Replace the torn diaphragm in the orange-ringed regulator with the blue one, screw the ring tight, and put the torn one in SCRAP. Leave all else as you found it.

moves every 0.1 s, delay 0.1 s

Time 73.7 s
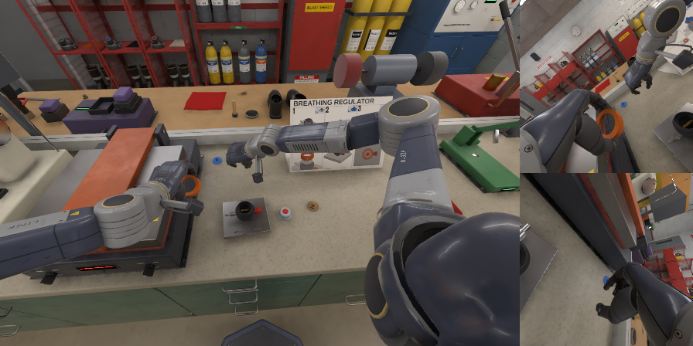C547 R487636386506590544401500514017t515525624i515569626m506543574r490540567l479539560e574557332 L455609341504591541497541409052t514489624i523421625m507421626r490457556l478458551e385553260 E478547

R531499501500505500500e519495491 L523499506500505500500 B501504524
R531499501500505500500e517494491 L524499506500505500500 B501503524
R531499500500505500500e518496490 L525499506501505500500 B501503525
R532500500500505500500e519499489 L525499506501505500500 B500504525
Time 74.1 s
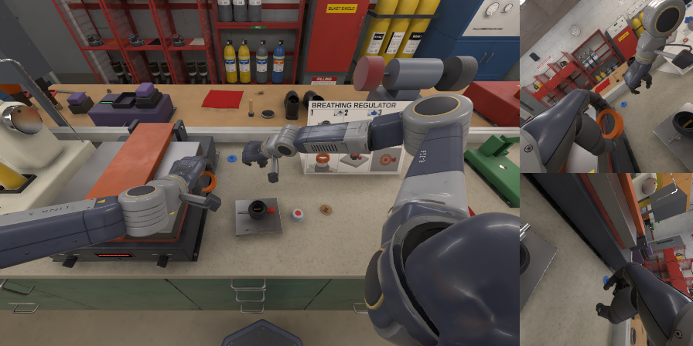C547 R501636387509590543402500521017t515525624i515569626m506543574r490540567l479539560e583554328 L466609345507591540490541409052t514488624i523421625m507421626r490457556l478458551e390553268 E478547

R532499499500505500500e517497489 L524499505500505500500 B501504524
R530499498500505500500e517496488 L523499504500505500500 B501503524
R530499498500505500500e516497488 L524499505500505500500 B501503525
R531500497500505500500e516497487 L525500504500505500500 B501504524
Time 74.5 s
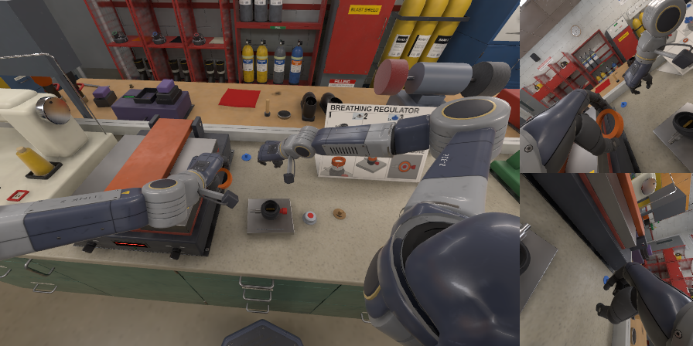C547 R515636387512590542404500529017t515525624i515569626m506543574r490540567l479539560e592552322 L477609348510591540483541410052t514488624i523421625m507421626r490457556l478458551e396554275 E478547

R531500496500505500500 L524499503500505500500 B501504524
R529499496500505499500 L523499502501505499500 B501503524
R528498495500505499500 L523499501501505499500e515500512 B501503523
R529499495500505500500 L523499501500505500500e516497512 B501503523
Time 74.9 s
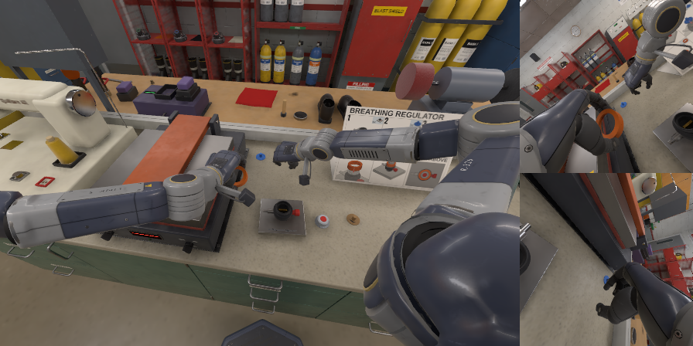C547 R528636386516590541407500536017t515525624i515569626m506543574r490540567l479539560e599551316 L488609350513591539476541412052t514488624i523421625m507421626r490457556l478458551e402555281 E478547

R529500495500504500500 L523499501500504500500 B501504523
R527500494500504500500 L522499501500504500500 B501503522
R526499494500504500500 L520499500500505500500 B501503521
R526499493500504500500e509496487 L520499500501504500500 B501503521
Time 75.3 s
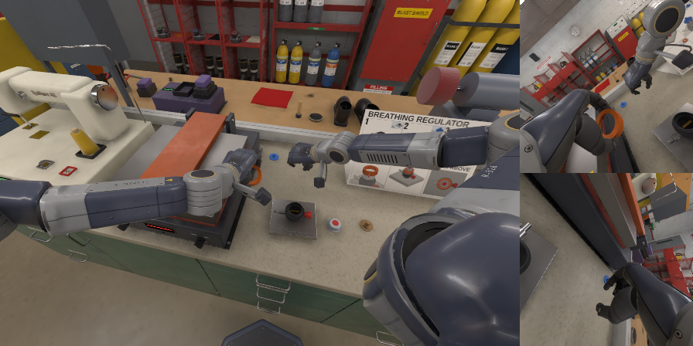C547 R541636384518590540409500542017t515525624i515569626m506543574r490540567l479539560e605550309 L498609351515591538470541414052t514488624i523421625m507421626r490457556l478458551e408555286 E478547

R525499493500505500500e508493487 L521500499501504499500 B500503520
R523499493500504500500e507496488 L520500499500504499500 B500503520
R522499492500504500500 L519499498500504500500 B501503519
R522499493500504499500 L518498498500504500500 B501503518
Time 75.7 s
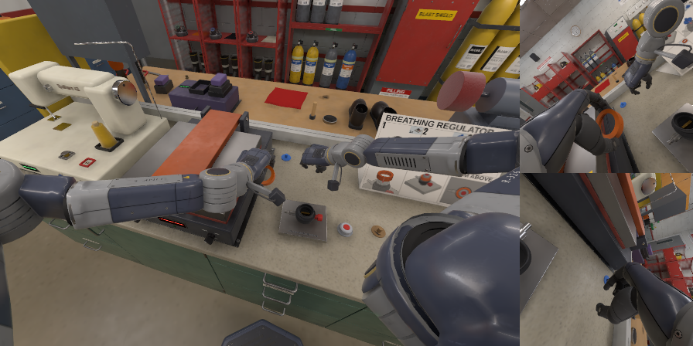C547 R552636382521590539412499548017t515525624i515569626m506543574r490540567l479539560e609547302 L507609351518591537465541416052t514488624i523421625m507421626r490457556l478458551e414556290 E478547

R521499493500504499500 L517499499500504500500e513496506 B501502517
R519499493500503500500 L516499499500503500500 B501502517
R519499493500503500500 L516499497500503500500 B501502516
R518499493500503500500 L514499497500503500500t503480497i499509499 B500502515
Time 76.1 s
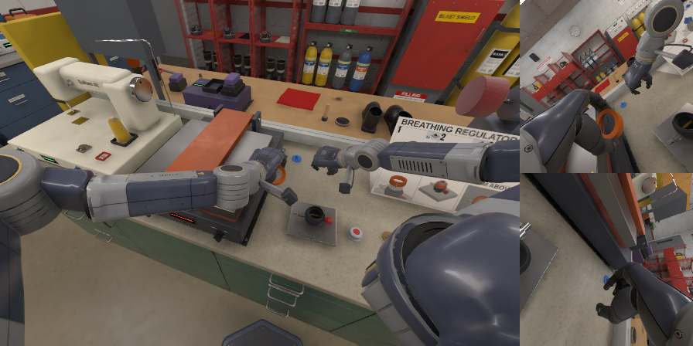C547 R562636379523590537415500553017t515525624i515569626m506543574r490540567l479539560e613546296 L515609351520591536460541418052t514488624i523421625m507421626r490457556l478458551e419555292 E478547

R516499493500503500500 L513499497501503500500 B500502514
R514499493500503500500 L513499497501503500500 B501502513
R513499493500502500500 L511499498500502499500 B501502512
R512500494500502500500 L510500498500502499500 B500502511
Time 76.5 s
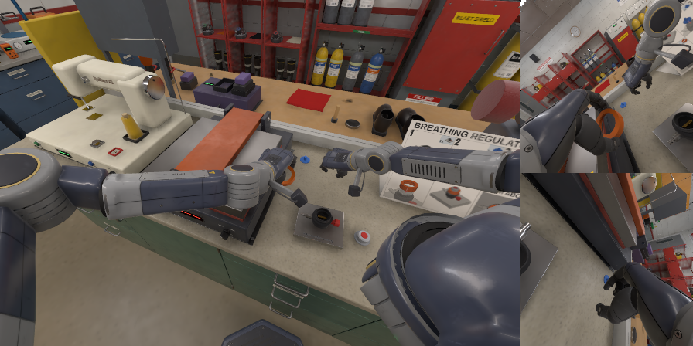C547 R569636377525590536417500556017t515525624i515569626m506543574r490540567l479539560e615547290 L521609351521591535456541420052t516488624i523421625m507421626r490457556l478458551e423556294 E478547

R511500495500502500500 L509500498500502500500 B500502510
R510499494500502500500e502499495 L509499497t500480498e509496502 B500501509
R509499495e501498496 L507498497500502500500 B500501507
R508499496500501499500e502501495 L506499498 B501501506
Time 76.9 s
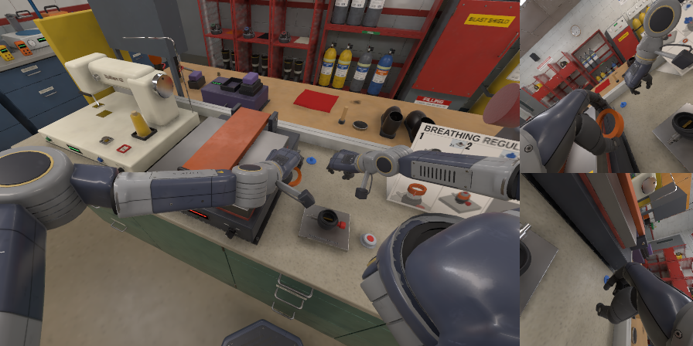C547 R574636375525590535419500559017t515525624i515569626m506543574r490540567l479539560e617548286 L526609350522591534454541421052t515488624i523421625m507421626r490457556l478458551e427556295 E478547

R506499496 L505500498500501500500 B501501505
R503499497500501500500 L503500498 B500500505
R502499497 L502499498 B500500504
R502499497
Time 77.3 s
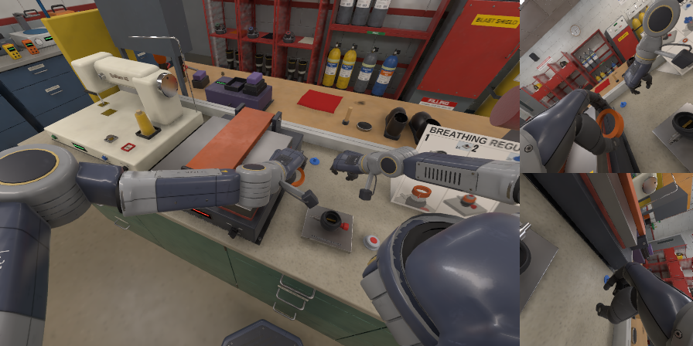C547 R577636374526590535420500560017t515525624i515569626m506543574r490540567l479539560e618548283 L528609350523591534453541422052t515488625i523421625m507421626r490457556l478458551e428556295 E478547

R501499498 L501499498
hold
hold
hold
R496502513
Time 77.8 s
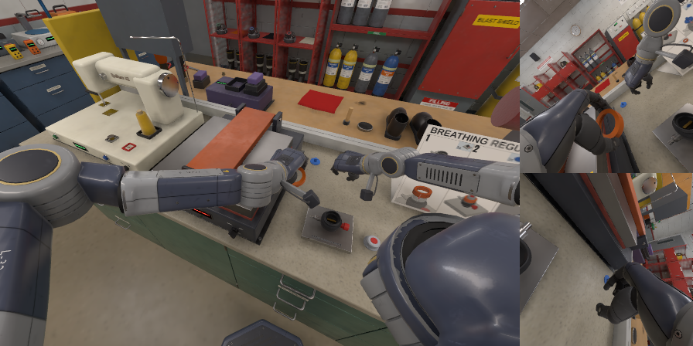C547 R577636374526590535420500560017t515525624i515569626m506543574r490540567l479539560e618549283 L528609350523591534453541422052t515488625i523421625m507421626r490457556l478458551e428556295 E478547

R492506528
R489510537e490519533
R488510542e486524537
R488510544e484527535
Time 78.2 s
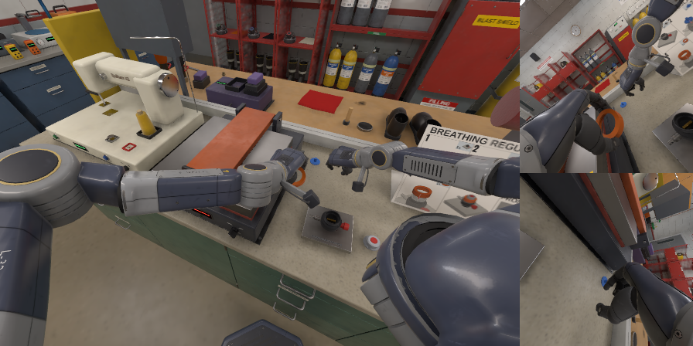C547 R575639385526590535420500560017t515525624i515569626m506543574r490540567l479539560e615554293 L528609350523591534453541422052t515488625i523421625m507421626r490457556l478458551e428556295 E478547

R489510543e480527535
R489509542501499500500e478527532
R489508540
R490507535
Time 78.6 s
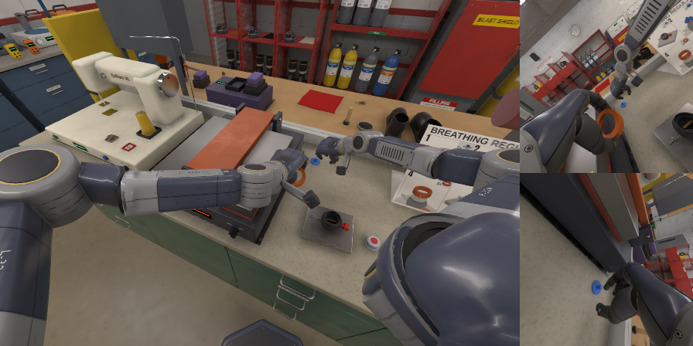C547 R570644404526590535419500559017t515525624i515569626m506543574r490540567l479539560e607566307 L528609350523591534453541422052t515488625i523421625m507421626r490457556l478458551e428556295 E478547

R492506530
R494505523 Lt500480497i500509499
R495503516
R497501508
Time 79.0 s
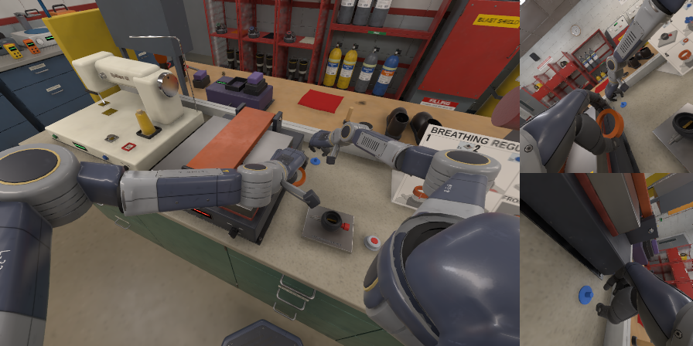C547 R566647418525590535419500559017t515525624i515569626m506543574r490540567l479539560e597575316 L528609350523591534453541422052t515488624i524421625m507421626r490457556l478458551e429555295 E478547

hold
R500498499
hold
hold
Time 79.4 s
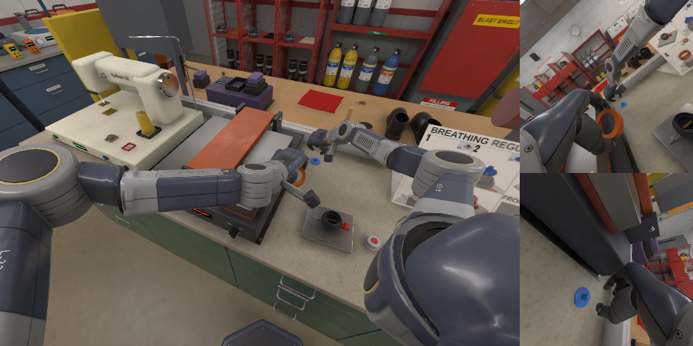C547 R566648421525590535419500559017t515525624i515569626m506543574r490540567l479539560e595576318 L528609349523591534453541422052t514488624i524421625m507420626r490457556l478458551e429555295 E478547

hold
R499499498
R498499497
hold
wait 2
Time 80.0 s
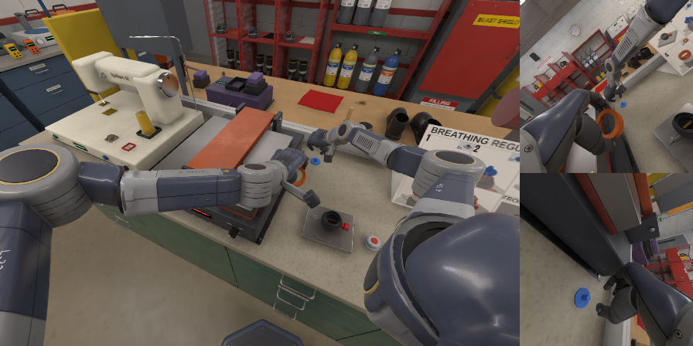C547 R565648421525590535419500559017t515525624i515569626m506543574r490540567l479539560e595576318 L528609350523591534453541422052t514488624i524421625m507420626r490457556l478458551e429555295 E478547

R500505498t500503500i500497499
R500512498i501494499r500500499
R500515497i500497500e494509502 Lt502480497m499511498
R500515498t500503499i500497499
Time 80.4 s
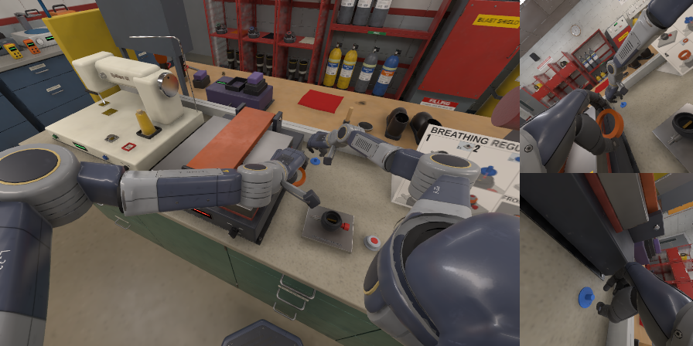C547 R566652421525590535419500559012t515527624i516565625m506543574r490540566l479539560e594579318 L528609350523591534453541422052t514488624i524421625m507420626r490457556l478458551e429556295 E478547

R500513498t501508498i501492498m500500498r500501498l500500498
R500511497t500500501i500501500m500500501r500501500l500499500
R500508498t500497501m500500501r500500501l500500501
R499505498l500500501
